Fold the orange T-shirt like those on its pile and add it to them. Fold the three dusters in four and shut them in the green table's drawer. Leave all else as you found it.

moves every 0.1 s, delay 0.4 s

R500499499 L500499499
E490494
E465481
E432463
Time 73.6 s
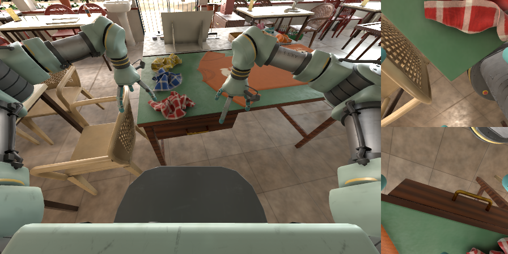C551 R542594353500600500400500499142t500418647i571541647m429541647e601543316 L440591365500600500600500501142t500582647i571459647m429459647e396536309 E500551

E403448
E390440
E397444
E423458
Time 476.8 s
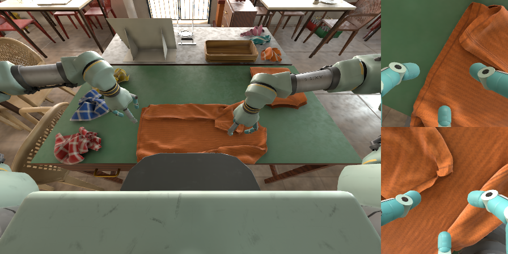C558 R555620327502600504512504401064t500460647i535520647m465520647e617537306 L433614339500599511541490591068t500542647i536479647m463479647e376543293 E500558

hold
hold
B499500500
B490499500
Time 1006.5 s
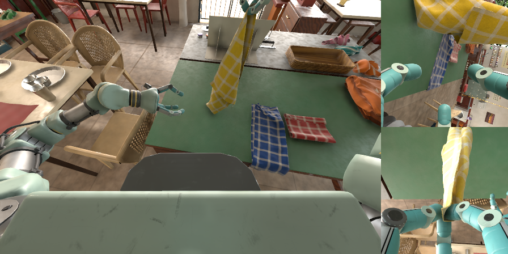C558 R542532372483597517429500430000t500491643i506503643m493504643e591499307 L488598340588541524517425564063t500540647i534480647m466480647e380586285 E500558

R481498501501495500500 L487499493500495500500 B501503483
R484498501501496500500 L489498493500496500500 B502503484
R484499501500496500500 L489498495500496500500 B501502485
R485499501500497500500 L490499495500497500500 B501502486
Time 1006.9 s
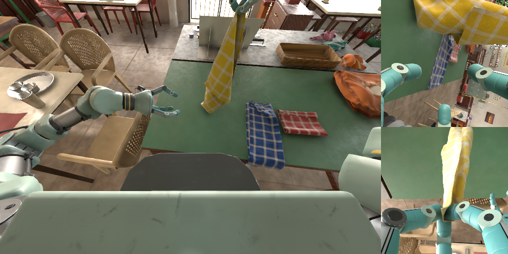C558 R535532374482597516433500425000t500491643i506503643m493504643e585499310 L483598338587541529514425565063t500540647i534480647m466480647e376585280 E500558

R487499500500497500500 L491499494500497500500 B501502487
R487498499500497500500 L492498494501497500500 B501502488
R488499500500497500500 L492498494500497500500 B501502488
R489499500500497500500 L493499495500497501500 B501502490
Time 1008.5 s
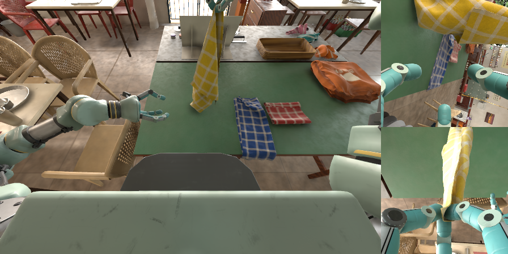C558 R519532376480597514443500418000t500491643i506503643m493504643e571499314 L473598334583541539506425566063t500540647i534480647m466480647e368580268 E500558

hold
hold
hold
hold
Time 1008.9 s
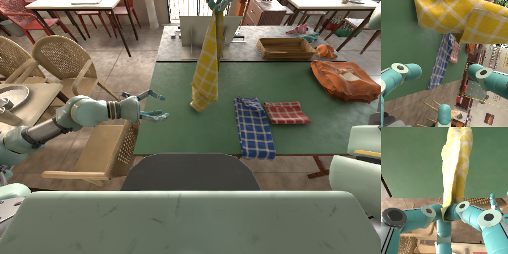C558 R519532375480597514443500418000t500491643i506503643m493504643e571498314 L472598334582541539505425566063t500540647i534480647m466480647e368580268 E500558

hold
hold
hold
hold
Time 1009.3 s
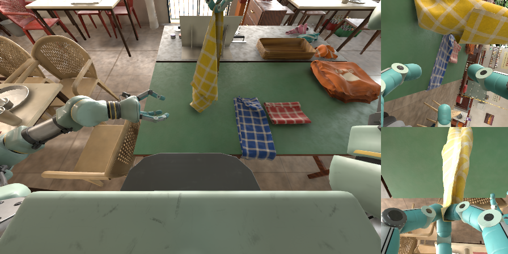C558 R519532375480597514443500418000t500491643i506503643m493504643e571498314 L472598334582541539505425566063t500540647i534480647m466480647e368580268 E500558

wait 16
R502498498500498500500 L502498499
R502497497501496499500 L503498499
R502497496501492499500 L504497499
R502496496502489498500 L505497500
R503496495502488498500 L505497500
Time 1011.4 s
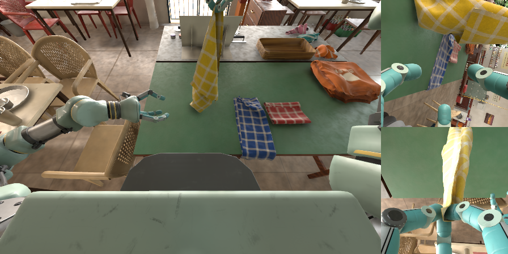C558 R519532375480597514443500418000t500491643i506503643m493504643e571498314 L472598334582541539505425566063t500540647i534480647m466480647e368580268 E500558

R503496495502487498500 L506497500
R503496495502487498500 L506497500
R503496495502487498500 L507497500
R503496496502487497500 L507497500
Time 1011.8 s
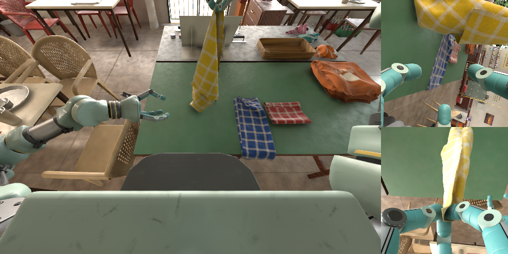C558 R520531375480597513449501414000t500491643i506503643m493504643e571498314 L473598334582541539505425566063t500540647i534480647m466480647e369580268 E500558

R503496495502487497500 L507497500
R503496495502487497500 L507497500
R503496495502487498500 L507497500
R503496495502487498500 L507496500
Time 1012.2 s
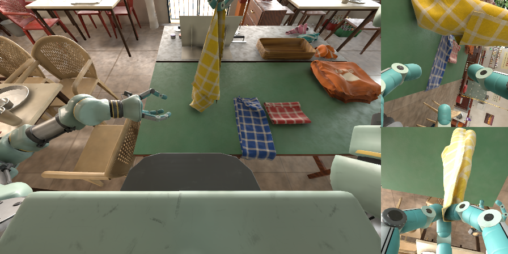C558 R520530374480597513463505407000t500491643i506503643m493504643e571497313 L475597334582541539505425566063t500540647i534480647m466480647e370581270 E500558

R504497495502486498500 L508496500
R504497495502486498500 L508496501
R503497495502486498500 L508497501
R503497495502487498500 L508497501
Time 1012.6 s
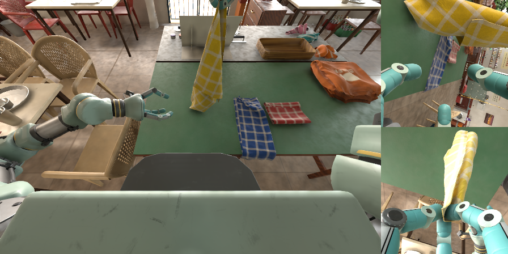C558 R521529373482598512477508403000t500491643i506503643m493504643e571496312 L477597335582541539505425567063t500540647i534480647m466480647e371583272 E500558

R503497495502487498500 L508497500501500500500
R503497494502487498500 L507497500502500499500
R504497494502487498500 L508497500
R504497494502487498500 L508497500503501499500
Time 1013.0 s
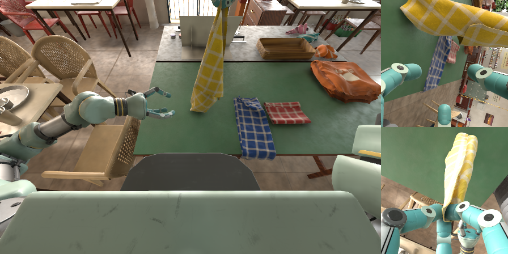C558 R521529372482598511492510401000t500491643i506504643m493504643e572495312 L479596335582541539505425566063t500540647i534480647m466480647e372584274 E500558

R504497495502487498500 L509497500503501499500
R504497495502487498500 L509497501503501499500
R504497495502486498500 L509497501503501499500t500499500i499500500
R504498494502486498500 L509497501
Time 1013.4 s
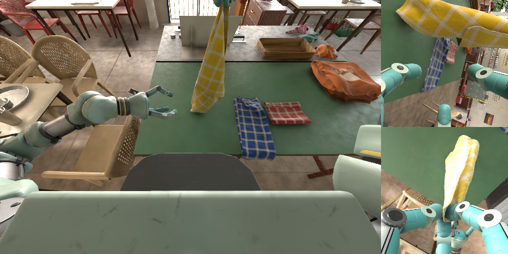C558 R522528371483598511507512401000t500491643i506504643m493504643e572495311 L481595336583540540505425565063t500540647i534480647m466480647e374585275 E500558

R504498494502487498500 L510497501503500499500
R504498494502487498500 L510497501503500498500
R504497494502487498500 L510497500i500501500m501501500
R504497494502486498500 L510497500503501499500
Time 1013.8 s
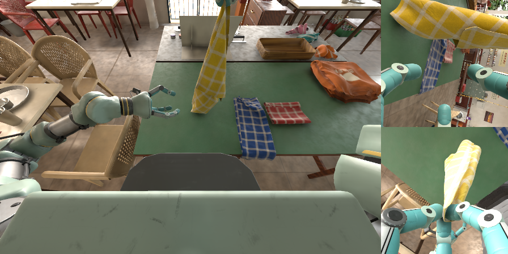C558 R523527370484598511522514404000t500491643i506504643m493504643e573494310 L483595336584537540504422563063t500539647i534480647m466480647e376587277 E500558

R504497495502487498500 L510497501503501499500
R504498495502487498500 L511497501503501499500
R504498495501487498500 L511497501503501499500t500499500
R504498495501488498500 L510497500502500499500
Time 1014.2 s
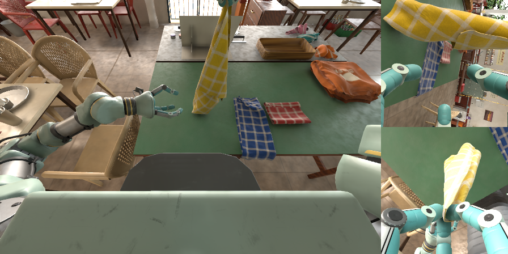C558 R524527368484598510537515408000t500491643i506504643m493503643e574493309 L486594337584535541503421561062t500539647i534480647m466480647e378589278 E500558

R504498495501491499500 L507498500502500499500
hold
R502499497 L503498499
R501499498500499500500
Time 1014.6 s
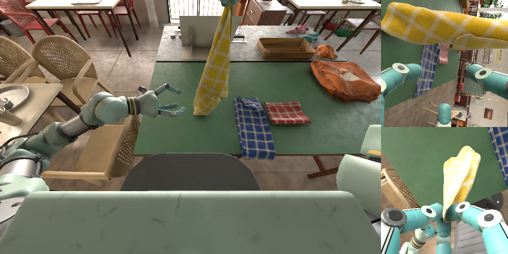C558 R525526367485598510550516415000t500491643i506504643m492503643e575493309 L489593338585532541503419558061t500539647i534481647m467481647e380592280 E500558

hold
hold
hold
hold
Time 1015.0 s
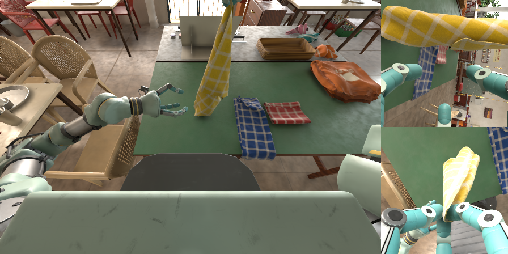C558 R526526366485598510557516419000t500491643i506504643m492503643e576492308 L491593338586531541502418557060t500538647i534481647m467481647e381593281 E500558

hold
R503500498 L502499499
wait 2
R502499498
hold
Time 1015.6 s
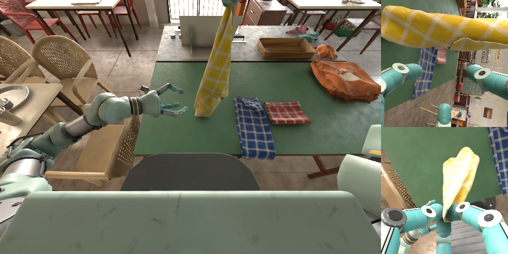C558 R526526366485598509557516420000t500491643i506504643m492503643e575492308 L491593338586531541502418557060t500538647i534481647m467481647e381593281 E500558

hold
hold
hold
hold
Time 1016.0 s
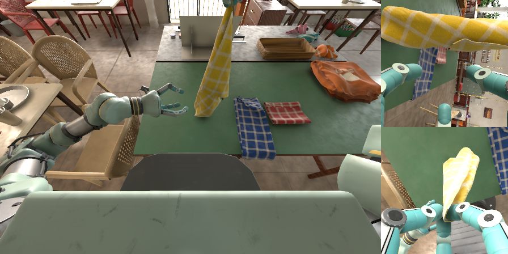C558 R526527366485598509557516420000t500491643i506504643m492503643e576492308 L491593338586531541502418557060t500538647i534481647m467481647e382593281 E500558

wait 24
R502499499
R506501500 L501500497500501500500
R511504502 L500502496
R519508503 L498504495500503501500
R524511504 L497506494500503501500
R526513504 L497507493500504501500
R525513504 L497507493500504501500
R520512502 L497507493499504501500
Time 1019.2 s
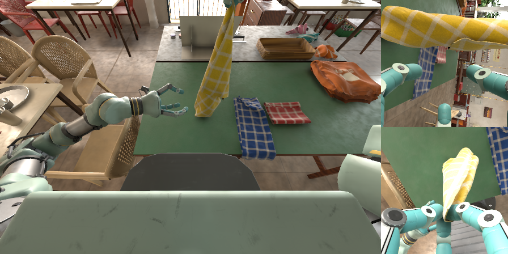C558 R527527367485598509557516420000t500491643i506504643m492503643e577493308 L491593338586531541503418557060t500538647i534481647m467481647e382593281 E500558

R515511501 L496506493500505501500
R509511499 L497506493504506502500
R504510498 L497506493509507503500e494490499
R501510495500500499500 L497506493513507505500
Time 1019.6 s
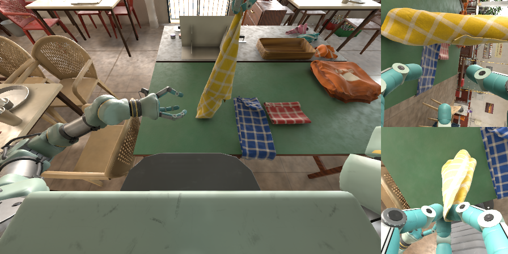C558 R535531369485598509557516420000t500491643i506504643m492503643e583495308 L490596336587532537506418557060t500538647i534481647m467481647e379592279 E500558

R499509493499500499500 L497506493515507505500
R498509490 L497506493515508506500
R497509489 L498506493515508505500
R497508487499500500500 L498505493515508506500
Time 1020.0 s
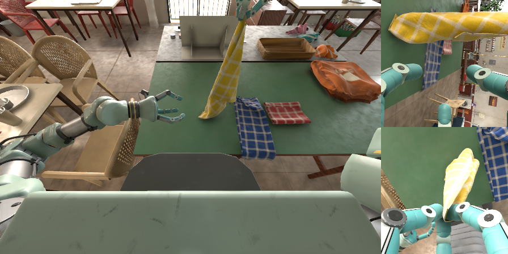C558 R538535369485598509557516420000t500491643i506504643m492503643e587498308 L489598334589532533511416553060t500538647i534481647m467481647e377589278 E500558

R497508485 L498505494516508505500
R496508484499500500500 L498505494516508506500
R495507483 L498505494516508505500
R495507483499500500500 L498505493516508505500
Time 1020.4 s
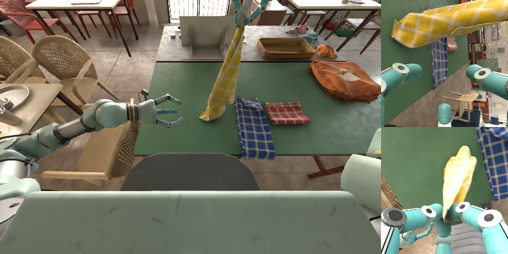C558 R538539367486599509557515420000t500491643i506504643m492503643e589499308 L488601332589533531520410538060t500538647i534481647m467481647e375587277 E500558

R495506482498500500500 L498505494516508505500
R495506482 L499505494515508506500
R494505481 L499504494515508506500
R494504481499499499500 L499504494514508505500
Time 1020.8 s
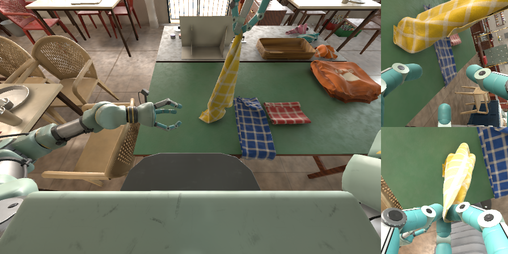C558 R536542362487599508557514419000t500491643i506504643m492503643e592500308 L487603331590533529528406519060t500538647i534481647m467481647e374585276 E500558

R494504481 L498504494513507504500
R493503480499500499500 L498504494512507503500
R492503480498500499500 L498504493511507502500
R490503478 L499504493511507502500
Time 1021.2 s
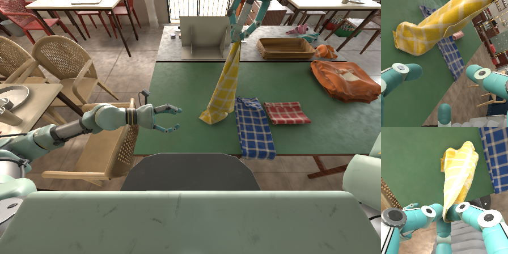C558 R535544357487599506557513419000t500491643i506504643m492503643e594501307 L486605329590534526535406500060t500538647i534481647m467481647e373584276 E500558

R490503477 L499504493510507502500
R489503476499500499500 L499503494511507503500
R489502475 L499503494510507503500
R488501474498500499500 L499503494511506503500
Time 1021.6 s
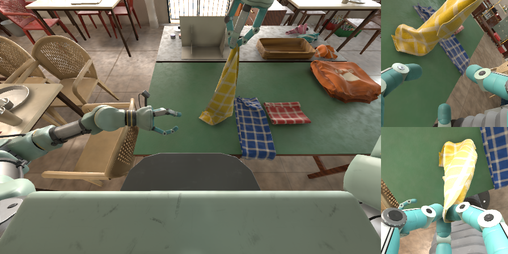C558 R532546351488599505558511419000t500491643i506504643m492503643e595501307 L485607327591534524538409484060t500538647i534481647m467481647e373584275 E500558

R487501474 L499503494510506502500
R489501476 L499503495509506502500
R491500481499500500500 L500502496507505501500
R495500488
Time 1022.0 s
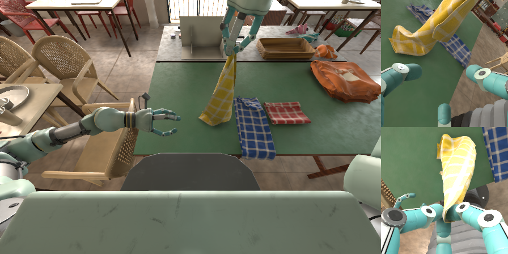C558 R529547344489599504558509419000t500491643i506504643m492503643e595501307 L485608325592534520539413470060t500538647i534481647m467481647e372584274 E500558

hold
hold
R501499498
hold
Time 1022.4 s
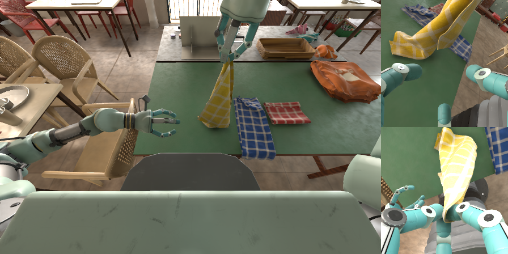C558 R525548336490599502558508419000t500491643i506504643m492503643e595500307 L484610324592534518539418458060t500538647i534481647m467481647e372585273 E500558

hold
hold
hold
hold
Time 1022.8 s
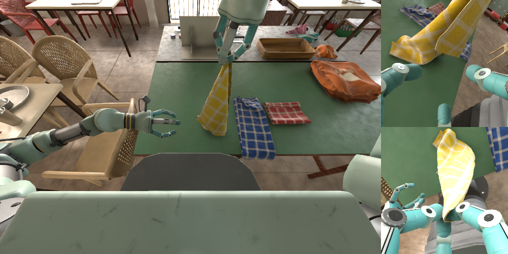C558 R524548335490599502558507419000t500491643i506504643m492503643e594500307 L484610324592534517538418457060t500538647i534481647m467481647e372585273 E500558

hold
hold
hold
hold
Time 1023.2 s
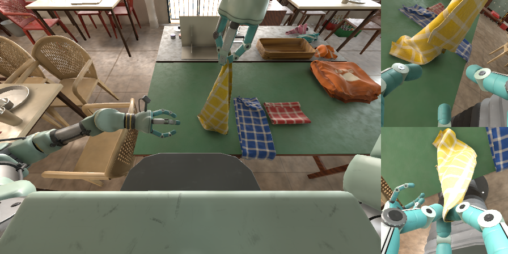C558 R524548335490599502558507419000t500491643i506504643m492503643e594500307 L484610324593534517538418457060t500538647i534481647m467481647e372585273 E500558

hold
hold
hold
hold
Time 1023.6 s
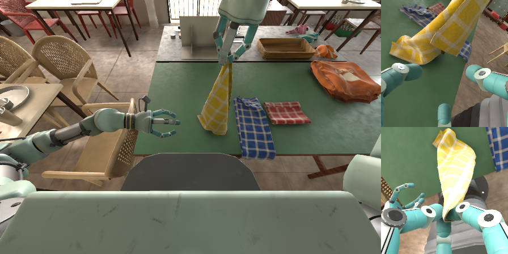C558 R524548335490599502558507419000t500491643i506504643m492503643e594500307 L484610324593534517538418457060t500538647i534481647m467481647e372585273 E500558

hold
hold
hold
hold
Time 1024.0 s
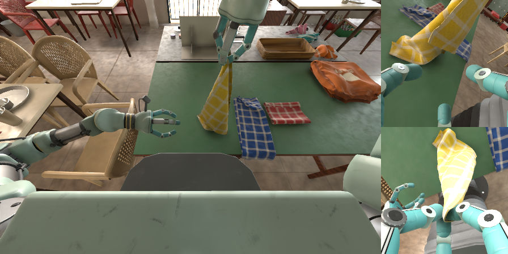C558 R524548335490599502558507419000t500491643i506504643m492503643e594500307 L484610324593534517538418457060t500538647i534481647m467481647e372585273 E500558

hold
hold
L502500503500502501500i499501500m501500500
L504501508500504501500t500499499i498501499m502501499
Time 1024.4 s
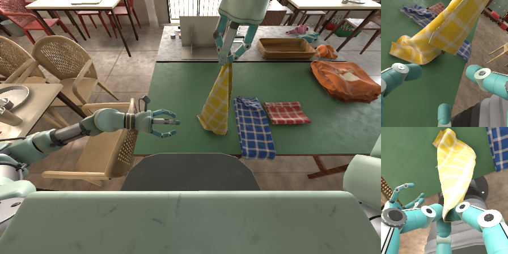C558 R524548335490599502558507419000t500491643i506504643m492503643e594500307 L484610324593534517538418457060t500538647i534481647m467481647e372585273 E500558

L507502516500507502500t500495499i493504498m507504498
L509503521500509502500t500497500i497501500m503502500
L512503523500510502500t500493499i491505498m509505498
L513503523500511502500t500499501i499500501m500500501
L515503521500511502500t500495499i494504498m506504498
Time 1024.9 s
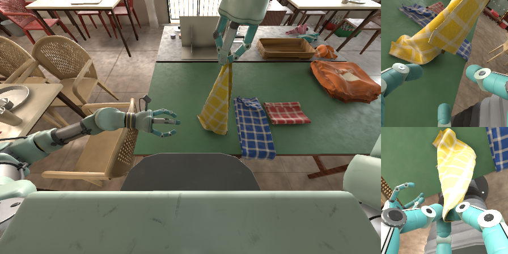C558 R524548335490599502558507419000t500491643i506504643m492503643e594500307 L485610325593534516538418456059t500538647i533481647m467481647e373586274 E500558

L516504520500511502500t500501501i501499501m499499501
L517504518501510501500i501499501m498499501
L518505517501509501500t500500501i501499501m499499501
L519505515500508502500i501500500m499499500
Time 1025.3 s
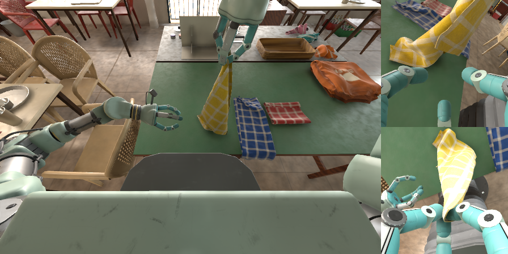C558 R524548335490599502558507419000t500491643i506504643m492503643e594500307 L488612332593536506534419452045t500532646i526485646m474485646e379588282 E500558

L521505514500508502500t500499500i499501500m501501500
L523506513500508502500t500499500
L523506512501508502500t500498499
L521505509501507502500t500499500
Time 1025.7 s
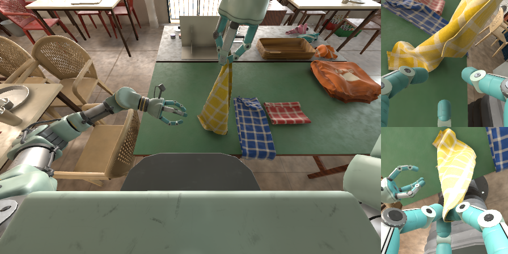C558 R524548335490599502558507419000t500491643i506504643m492503643e594500307 L493614338593537495530420448047t500532647i527484647m473484647e388590292 E500558

L517504507501505502500
L511502503
hold
hold
